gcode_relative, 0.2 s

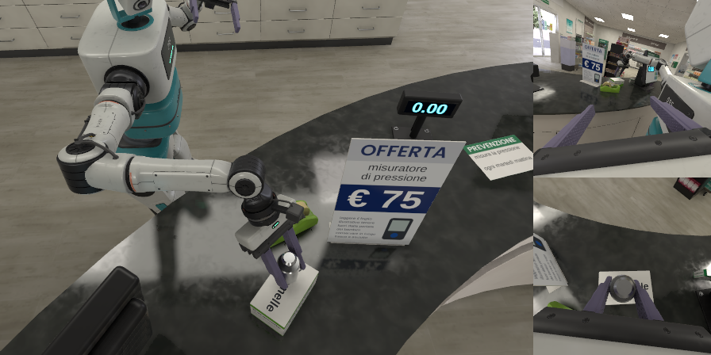R 450 -682 132, 31 -34 -89, -74 -67 0, 48. L 291 110 273, 12 -97 -21, -91 -19 38, 128. Camera 378 -964 836, 4 61 -79, 100 -7 0

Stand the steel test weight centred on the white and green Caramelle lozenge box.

T1 G91 G1 X-2.6 Y-11.7 Z-7.4 A0.0 B0.0 C0.0 S37.5
